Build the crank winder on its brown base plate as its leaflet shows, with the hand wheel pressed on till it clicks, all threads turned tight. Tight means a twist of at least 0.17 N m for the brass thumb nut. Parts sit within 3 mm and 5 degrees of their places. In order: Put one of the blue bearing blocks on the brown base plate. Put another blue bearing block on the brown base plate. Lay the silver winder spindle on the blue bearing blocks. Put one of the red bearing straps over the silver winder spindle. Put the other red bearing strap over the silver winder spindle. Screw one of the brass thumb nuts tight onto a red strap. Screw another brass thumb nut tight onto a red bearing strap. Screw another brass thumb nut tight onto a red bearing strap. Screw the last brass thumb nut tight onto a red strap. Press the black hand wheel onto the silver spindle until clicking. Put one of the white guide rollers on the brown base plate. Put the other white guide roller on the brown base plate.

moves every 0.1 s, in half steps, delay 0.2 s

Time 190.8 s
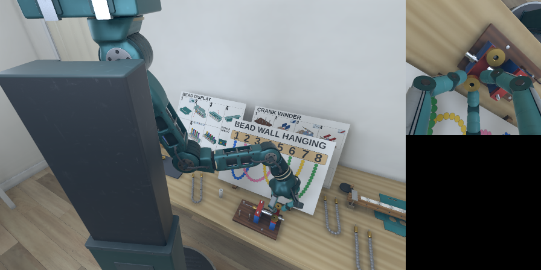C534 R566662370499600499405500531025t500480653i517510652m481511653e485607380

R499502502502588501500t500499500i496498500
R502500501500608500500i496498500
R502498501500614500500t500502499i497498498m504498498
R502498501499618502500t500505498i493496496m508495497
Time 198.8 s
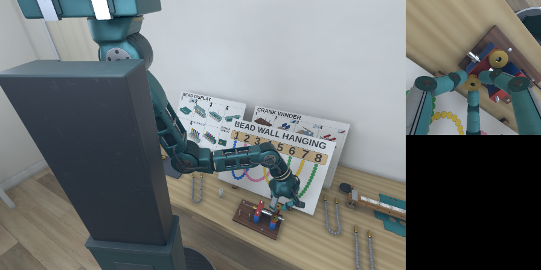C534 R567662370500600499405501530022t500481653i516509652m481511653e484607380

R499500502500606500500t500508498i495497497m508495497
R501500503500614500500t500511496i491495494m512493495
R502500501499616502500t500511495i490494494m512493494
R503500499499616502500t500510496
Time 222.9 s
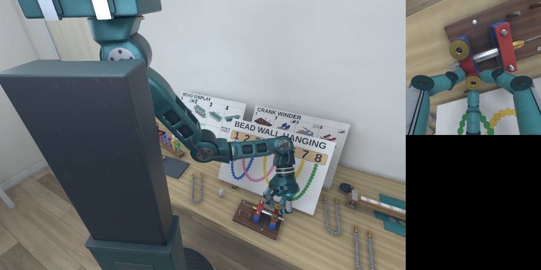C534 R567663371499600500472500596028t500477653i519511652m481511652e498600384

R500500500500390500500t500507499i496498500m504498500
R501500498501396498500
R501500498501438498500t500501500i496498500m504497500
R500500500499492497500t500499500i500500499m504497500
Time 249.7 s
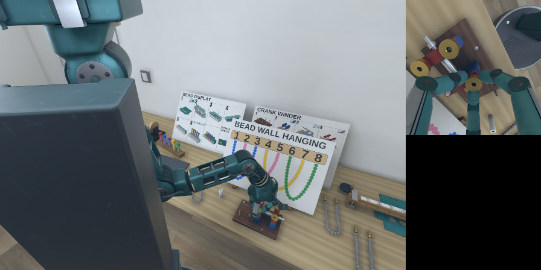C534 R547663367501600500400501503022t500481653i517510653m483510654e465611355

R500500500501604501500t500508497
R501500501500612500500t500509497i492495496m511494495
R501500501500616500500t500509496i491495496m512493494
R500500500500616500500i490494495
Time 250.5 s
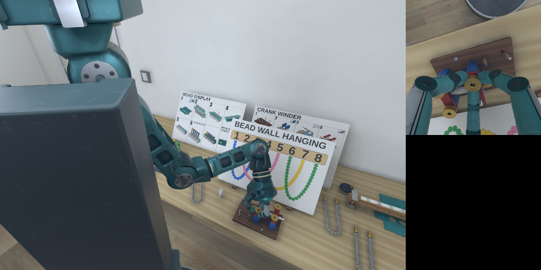C534 R547663367501600500487500599020t500482652i515509652m484509653e480606363

R501500499501468501500t500499500
R500500500501420501500t500498500i501500500m498501500
R500500500500392500500t500498500i501501500m498501500
R499500499500384500500t500497500i502501500m497502500
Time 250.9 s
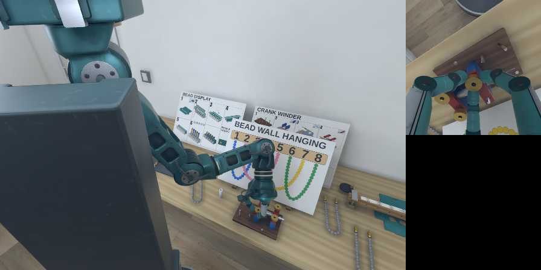C534 R547663367500600500494500600023t500480653i517510653m483510653e485604364

R500500500501384499500t500497500i503501500m497502500
R500500500501386499500t500501500i500500499m501500500
R500500500501388499500t500505500i495497500m505497500
R499500499501390499500i496497500
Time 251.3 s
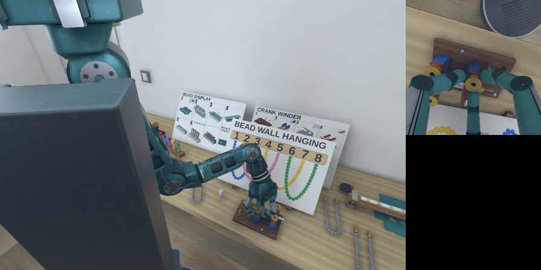C534 R547663367499600500422500563029t500477653i519511653m480512653e472609359

R500500500501418496500t500505500i496498500m505497499
R500500500501468496500t500502499i498499499
R500500500500526500500t500505498i494497497m508496496
R499500501501574501500t500507497i492495496m510494495
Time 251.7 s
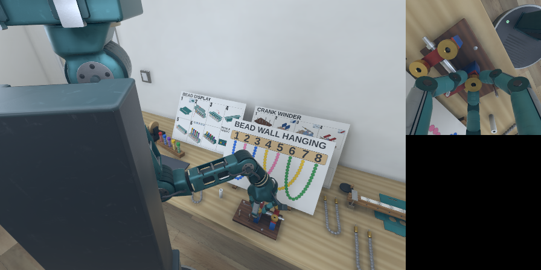C534 R547663367501600500400501502022t500481653i516509653m483510653e465611355

R499500501501602501500t500507497
R500500500500612500500
R500500500500614500500t500508496i491495495m510494495
R500500500499616501500t500508496i490494495m511493494
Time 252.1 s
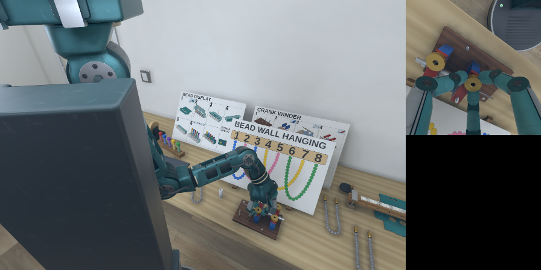C534 R547663367500600500415500553020t500482653i516509652m484509653e468611357

R500500500499616501500t500509496m512493494
R501498501499616501500
R501498499499594501500
R501498499499550501500
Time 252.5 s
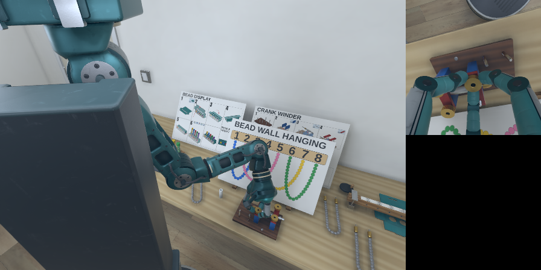C534 R547663367501600500483500599020t500482652i515509652m484509653e479607362

hold
hold
Rt500505498i493496497m509495496
hold
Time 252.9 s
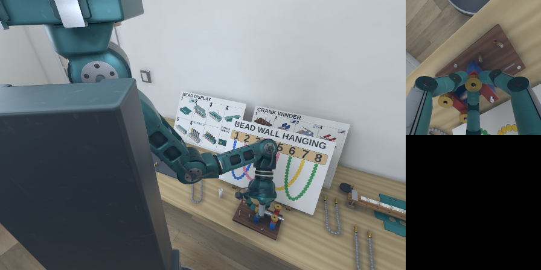C534 R547663367500600499515501599020t500482652i516509652m484509653e487603364

Ri492496496
R501498499
hold
Rt500507497i490495495m510494495
Rt500508496i489494494m511493494
Rm512493494
R501498499500496500500t500505498i494497497m507496497
R501498499500488500500t500501500i499500500m501500500
R501498499501464499500t500499500i501500500m499501500
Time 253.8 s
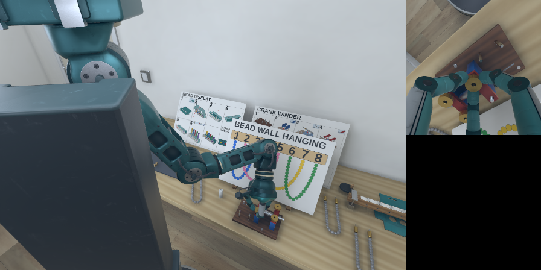C534 R547663367500600499515501599020t500482652i516509652m484509653e487603364

R500500500501426499500t500498500i501501500m498501500
R499500499500398500500t500498500i501501500m498501500
R499500499499388499500t500497500i501501499m497502500
R499500499499386499500t500496500i503502500m497502500
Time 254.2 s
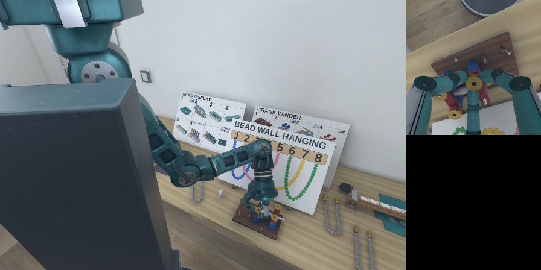C534 R547663367500600500478500597024t500480653i518510653m482510653e483605363

R497500500500386500500
R499500499501386499500t500505500i496498500m505497500
R500500500501388499500t500505500
R500500500501410499500t500506500
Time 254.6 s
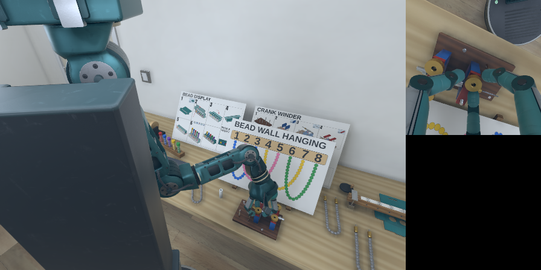C534 R547663367500600499413500550031t500476653i521512653m479512653e470610358

R500500500501458499500t500506500i495497500m501499499
R499502499500514500500t500502499i498499499m504497498
R497502500501566501500t500504498i494496497m509495496
R497502500501596501500t500506496i492495495m512493494
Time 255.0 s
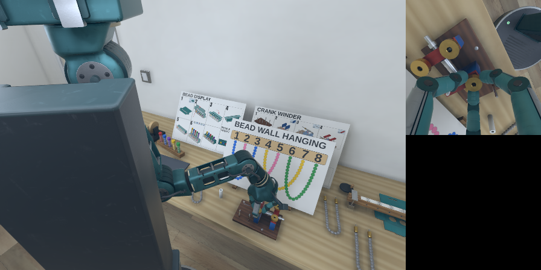C534 R547663367501600500400501504022t500482653i516509653m482510654e465611355

R500500500500610500500t500508496i491495495m512493494
R500500500499614501500i491495495m513493494
R501500501500616500500t500509496i490494495m514492493
R501500501500616500500
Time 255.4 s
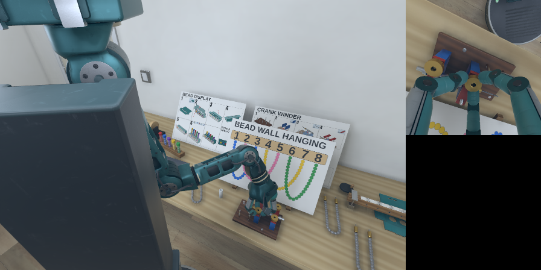C534 R547663367500600500425500566020t500482652i515509652m483510653e469610358

R501500501499616501500
R503498500499598501500t500506498i493496497m509495496
R503498500499548501500t500501499i498499499m502499499
R501500499500492500500t500499500i501500500m499500500
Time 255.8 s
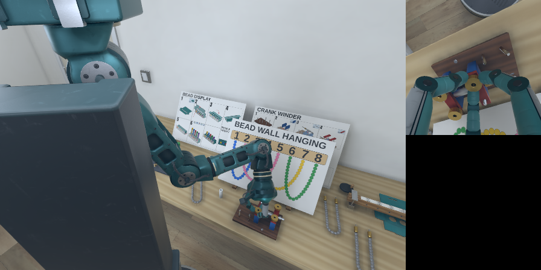C534 R547663367500600499498501600020t500482652i515509652m483510653e482605363

R500500500503436500500t500498500m499501500
R500500500501402501500t500498500i501500499m498501500
R500500500500386500500t500498500i501501499m497501500
R500500500501384499500t500497500i503502500m496502500
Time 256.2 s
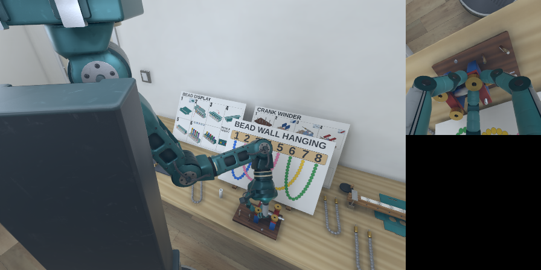C534 R547663367500600500492500600023t500481652i518510653m483510653e483605363

R500500500501384499500t500497500i503502500
R500500500501386499500t500504500i497498500m506497499
R500500500501388499500m506497499
R500500500500402497500t500505500m506497499
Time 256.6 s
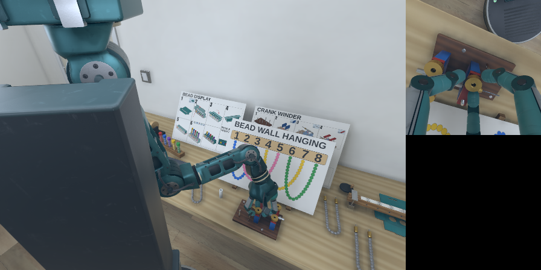C534 R547663367499600500421500561030t500478652i520511652m479512653e471610358

Rt500500499i496498500m501500499
R499500499501504499500t500502499i499499499m503498498
R499500499503556500500t500505498i495497498m508495497
R499500501501592501500t500508497i493496496m511494495
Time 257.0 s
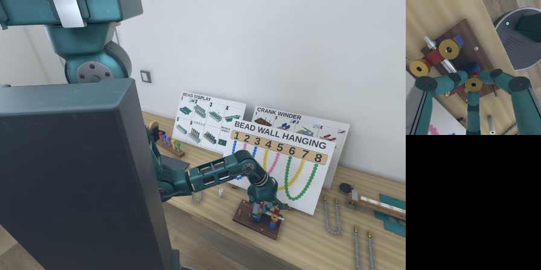C534 R547663367501600499400501503023t500481652i516509653m482510653e465611355

R499500501500610500500
R500500500500614500500t500508497i492495496m511494495
R501500501500614500500t500509496i491495495m512493494
R501500501500616500500
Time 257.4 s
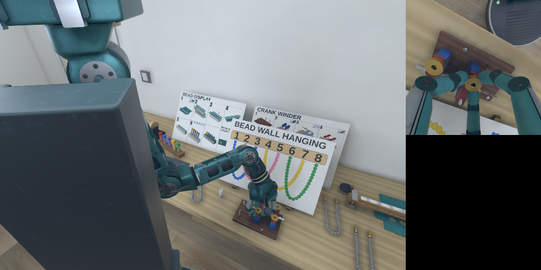C534 R547663367500600500423500564020t500482652i515509652m483510653e469610358

R501500501500616500500
R503498500499606501500t500506498i493496497m509494496
R503498500499560501500t500502499i497499499m503498499
R503500500501504501500t500499500i501500500m499500500
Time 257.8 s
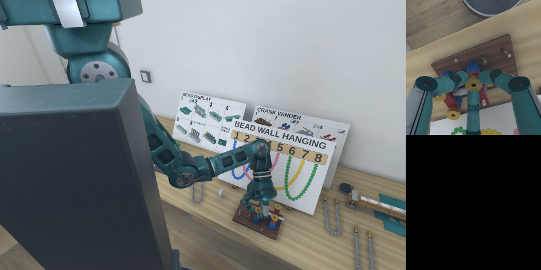C534 R547663367501600500495500600020t500483652i516509652m483510653e481606363

R503500500501446501500t500498500m499501500
R500500500501406501500t500498500i501501500m498501500
R499500499500388500500t500498500i501501500m497502500
R500500500501384499500t500497500i502501500m497502500
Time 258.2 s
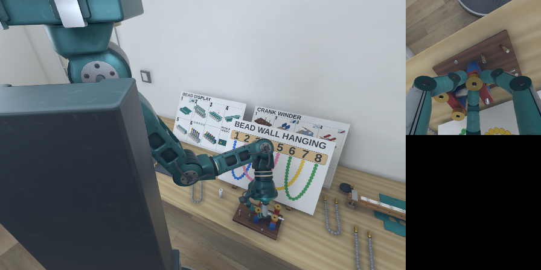C534 R547663367500600499495501600023t500481652i518510652m483510653e484605364

R500500500501384499500
R500500500501386499500t500503500i498499500m503498500
R500500500501388499500t500505500i496498500m505497500
R500500500501396499500
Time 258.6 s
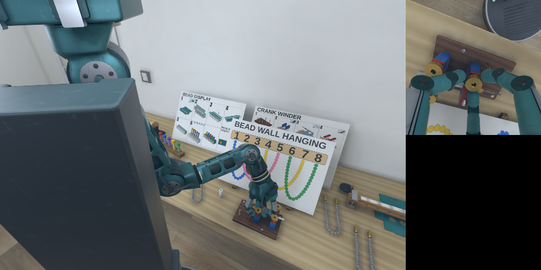C534 R547663367499600499418500557029t500478652i519511652m479512653e471610359

R500500500503438497500t500501500i496498500
R500500500501492499500t500501500i499499500m503498499
R497502500500546500500t500504498i495497497m507496496
R497502500500586500500t500507497i492495496m511494495
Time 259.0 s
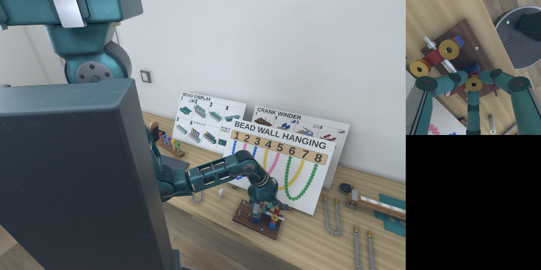C534 R547663367501600500400501503022t500481653i516509653m482510654e465611355

R500500500500608500500t500508497i492495496
R500500500500614500500t500508497i491495496m511494495
R500500500500614500500t500509496i490494495m512493494
R501500501500614500500
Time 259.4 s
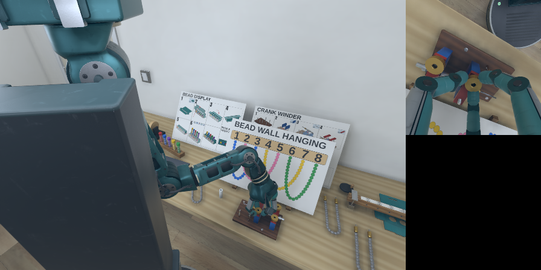C534 R547663367500600500415500552020t500482652i516509652m483510653e469610358

R501500501500616500500
R501500501500612500500
R503498500499578501500
R503498500500534503500
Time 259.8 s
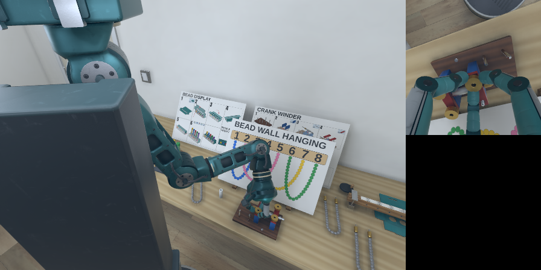C534 R547663367501600500491500600020t500483652i516509652m483510653e481606363

hold
hold
R500500500501490499500t500505498i493496497m507496497
R500500500501476499500t500501500i499499500m501499500
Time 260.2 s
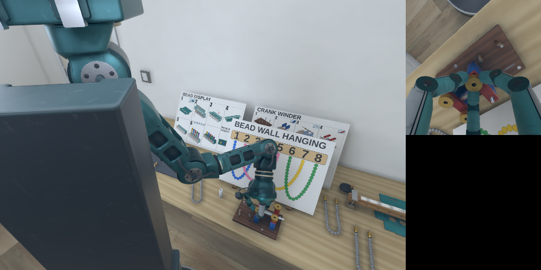C534 R547663367500600499516501599020t500483652i516509652m483510653e487603364

R501500501500440500500t500499500i501500500m499500500
R501500501500406500500t500498500i501501500m499501500
R499500501500388500500t500498499i501501499m498501499
R497500500500386500500t500498499i502501499m497502499
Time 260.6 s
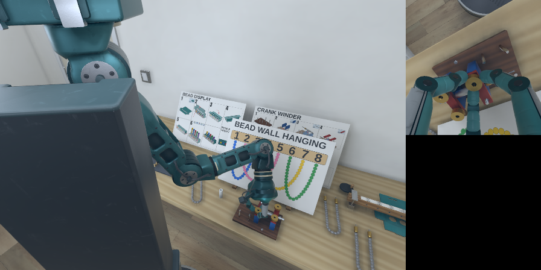C534 R547663367500600500495500600022t500482653i517510653m483510653e484605364

R499500499501386499500t500497500i503502500m497502500
R499500499501386499500t500499500i498499500m503498500
R499500499501388499500i496498500m504498500
R499500499500396497500
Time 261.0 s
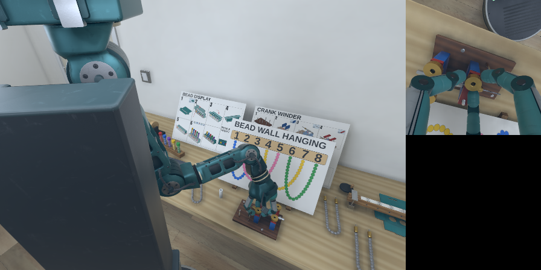C534 R547663367500600500418500557028t500478652i519511652m480512652e471610359

R501500499500438497500i496498500m504497500
R501500499501492499500i499499500m501499500
R500502500501548501500t500504498i495497497m506497497
R500502500501586501500t500507497i491495495m510494494
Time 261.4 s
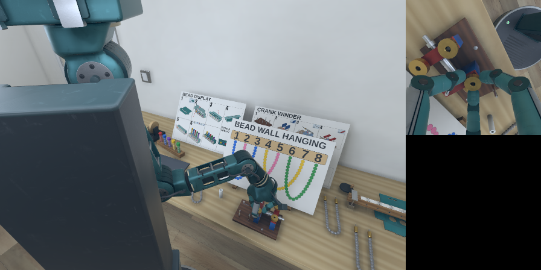C534 R547663367501600500400501503024t500478652i516509653m483510653e464611355

R501500501500606500500t500508497i490494494m511493494
R503500500499614499500i491495495
R503500500497616500500
R503498500499616501500
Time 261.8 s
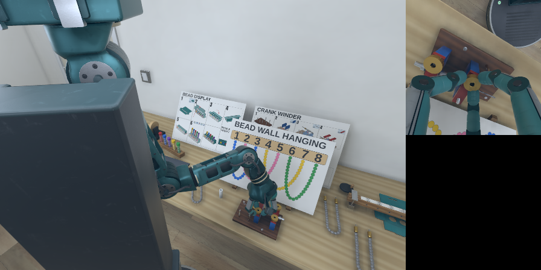C534 R547663367500600501414500551020t500480651i515508651m484509652e468611357

R501498499499616501500
R503500497499614501500t500505498i492496497m509495496
R503498497499572501500t500502499i497498498m504498498
R501498496499518501500t500499500i500500499m499500500
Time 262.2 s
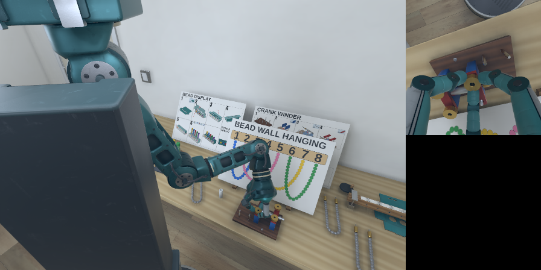C534 R547663368501600500490500599020t500480651i515508651m484509652e481606363

R500500497501458501500t500499500i501500500m499501500
R500500497501414501500t500498500i501500500m498501500
R497500497499390501500t500498500m498501500
R499500499499384499500t500499500i500500499
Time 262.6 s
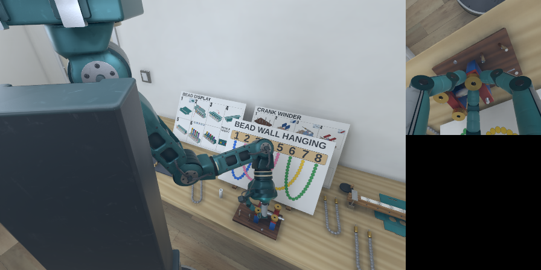C534 R547663367500600500490500599023t500479652i517510652m483510652e484605364

R497500500500384500500t500501500
R499500499501386499500t500500501i499500500m501499500
R500500500501388499500t500503501i502501501m504498500
R500500500501392499500t500503501
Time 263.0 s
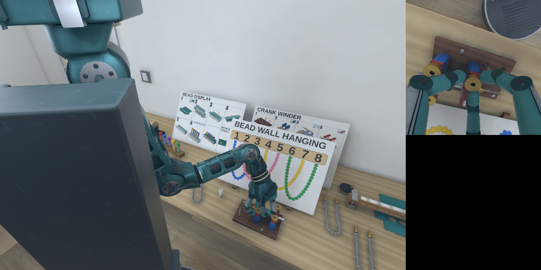C534 R547663367499600499420500560025t500478651i517510651m482511652e472610359

R500500500501428499500t500505500m504498500
R499500499501480499500t500503500m499500500
R499502499500538500500t500503498i496498498m505497497
R497502500501580501500t500506497i492495497m510495495
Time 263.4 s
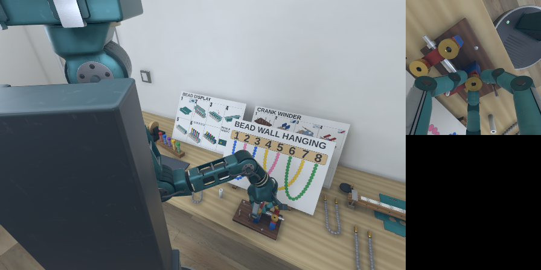C534 R547663367501600500400501502024t500481653i519511652m483510653e465611355

R497500500500604500500t500505497i493496497m509495496
R499500499500614500500
R500500500500616500500t500507497i495497498m509495496
R500500500499614501500t500508497i494496497m510494495
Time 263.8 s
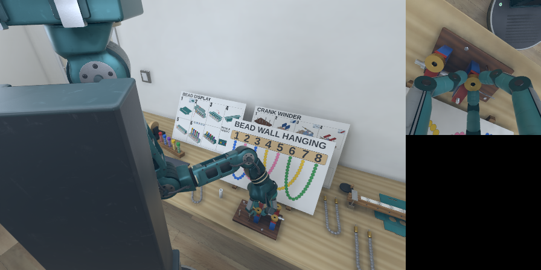C534 R547663367500600500412500548021t500481652i516509651m484509652e468611357

R500500500499614501500t500508496i492495496m511493494
R500500500499614501500t500508497m511494495
R500498497499580501500t500504499i496498499m505497498
R500498497500528500500t500499500i500500501m499500500
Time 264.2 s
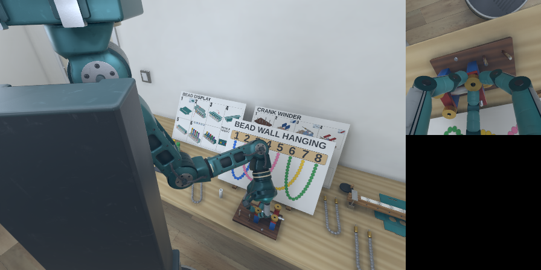C534 R547663367501600500487500599020t500482652i516509651m484509652e480606363

R500500500500468500500i501500500
R499500499501420501500t500498500i501501500m498501500
R499500499501392501500t500498500i502501499m498501500
R499500499500384500500t500497500m498501500
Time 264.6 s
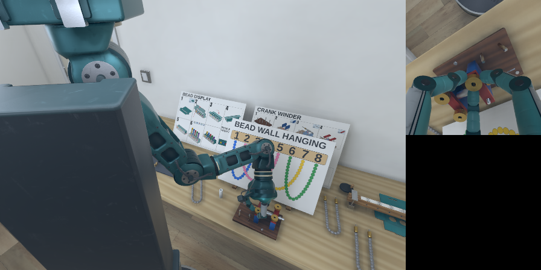C534 R547663367500600499502501600023t500480652i517510652m483510652e485604364

R500500500500384497500t500498500m498501500
R500498500500386497500t500501500i502501501m501500500
R500498500501386499500t500505500i498499501m504497500
R500500500501388499500
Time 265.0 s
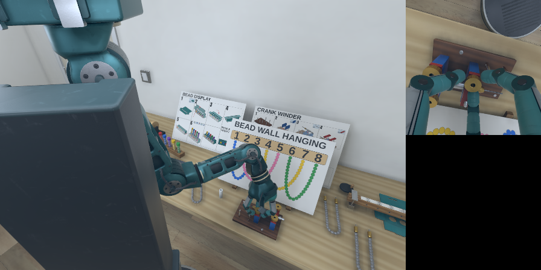C534 R547663367499600499423500563028t500478652i519511651m480511653e472609359

R501500501503418497500t500499500i497498500m505497500
R500500500503470497500t500499499i496498500m500500499
R500500500501526499500t500499500i496498500
R500500500500572500500i496498500m500500499
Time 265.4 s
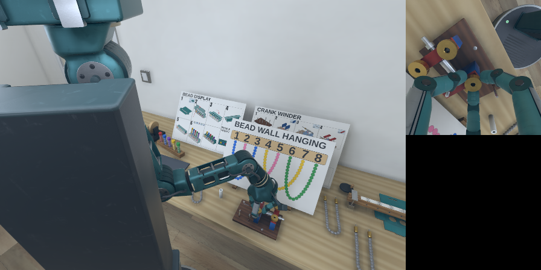C534 R547663367500600500400500502023t500480653i517510652m483510653e465611355

R500500503500600500500i499500499m502499499
R501500501500612500500t500504498i495497497m507496497
R501498501500616500500t500507496i492495495m510494495
R503498500500616500500t500509496i489494494m512493494
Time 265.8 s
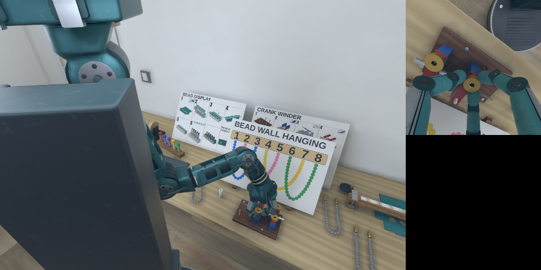C534 R547663367500600500415500553023t500479653i515509652m482510653e467611357

R504498501500616500500t500507497i490494495
R503498500499616501500
R504496498499596501500
R503496497499552501500
